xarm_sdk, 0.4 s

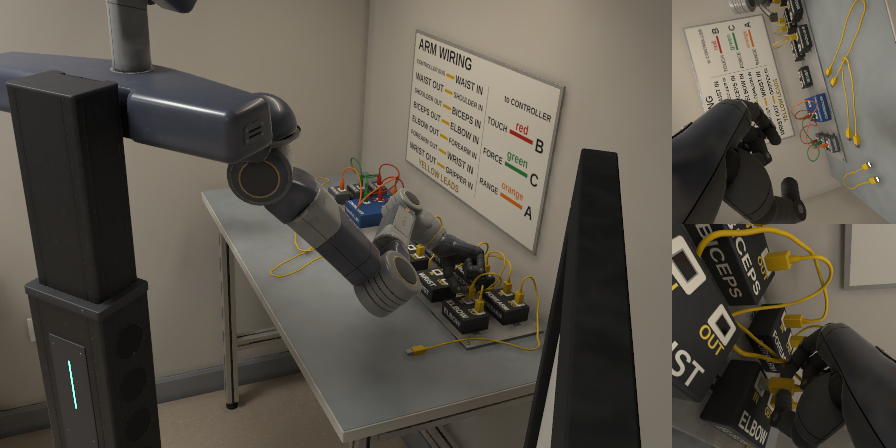R 466 -490 863, -41 -51 -75, 75 -66 4, 2, tips 15 34 107, 18 57 110, 7 45 63, -10 43 56, -22 41 51. L 459 238 1053, 85 0 -53, -1 100 -1, 24, tips 17 -20 106, 17 -74 107, 6 -44 74, -10 -40 66, -21 -39 60. Base. Camera -825 -802 1637, 81 40 -43, 46 -89 3
right.set_servo_cartesian([465.8, -489.7, 863.5, 177.0, 40.9, 46.5])
right.set_gripper_position(18)
right.move_thumb(15.4, 33.7, 106.7)
right.move_index(18.2, 56.6, 110.1)
right.move_middle(6.6, 44.8, 62.8)
right.move_ring(-9.8, 43.2, 55.6)
right.move_little(-21.5, 41.3, 51.1)
left.set_servo_cartesian([458.8, 238.3, 1052.8, -179.3, 58.0, -179.0])
left.set_gripper_position(209)
left.move_thumb(16.6, -19.9, 105.9)
left.move_index(16.7, -73.5, 107.4)
left.move_middle(6.2, -43.6, 73.9)
left.move_ring(-9.7, -39.8, 65.9)
left.move_little(-21.0, -38.9, 59.5)
base.move(0.0, 0.0, 0.0)

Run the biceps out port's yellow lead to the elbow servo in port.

right.set_servo_cartesian([466.4, -484.1, 857.9, 170.1, 40.3, 42.4])
right.set_gripper_position(0)
right.move_thumb(19.4, 53.7, 94.7)
right.move_index(23.2, 34.6, 94.0)
right.move_middle(6.6, 44.8, 62.7)
right.move_ring(-10.2, 42.6, 55.7)
right.move_little(-20.9, 40.9, 51.6)
left.set_servo_cartesian([459.1, 238.4, 1052.7, -179.2, 57.9, -179.0])
left.set_gripper_position(211)
left.move_middle(6.2, -43.7, 73.7)
left.move_ring(-9.8, -39.8, 65.7)
left.move_little(-21.2, -39.3, 59.3)
